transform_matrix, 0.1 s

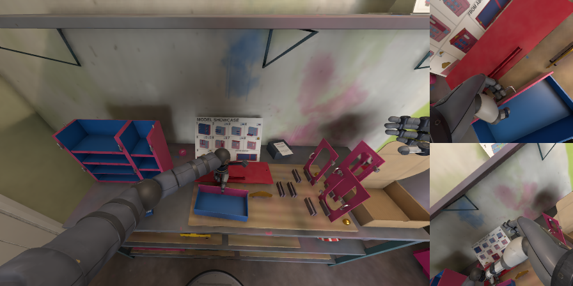R 365 -367 1387, 53 78 -33, 82 -57 -4, 96, tips 15 -12 123, 21 106 124, 4 106 125, -13 107 122, -28 104 102. L 518 -30 898, -53 6 -84, -84 9 54, 27, tips 15 -25 124, 23 -67 124, 6 -66 124, -10 -40 66, -22 -39 59. Base. Camera 132 2 1569, 73 2 -68, 3 -100 0
right matrix: 0.217 0.823 0.525 0.365 0.252 -0.567 0.784 -0.367 0.943 -0.038 -0.330 1.387; gripper: 0.096; thumb: 0.015 -0.012 0.123; index: 0.021 0.106 0.124; middle: 0.004 0.106 0.125; ring: -0.013 0.107 0.122; little: -0.028 0.104 0.102
left matrix: -0.106 -0.839 -0.533 0.518 -0.994 0.089 0.057 -0.030 -0.001 0.536 -0.844 0.898; gripper: 0.027; thumb: 0.015 -0.025 0.124; index: 0.023 -0.067 0.124; middle: 0.006 -0.066 0.124; ring: -0.010 -0.040 0.066; little: -0.022 -0.039 0.059
base: 0.000 0.000 0.000

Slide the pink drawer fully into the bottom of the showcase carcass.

right matrix: 0.217 0.823 0.525 0.366 0.252 -0.567 0.784 -0.367 0.943 -0.038 -0.330 1.386
left matrix: -0.106 -0.835 -0.540 0.516 -0.994 0.087 0.059 -0.029 -0.002 0.543 -0.840 0.891; gripper: 0.022; thumb: 0.015 -0.029 0.124; index: 0.024 -0.065 0.126; middle: 0.006 -0.064 0.125; little: -0.021 -0.039 0.059
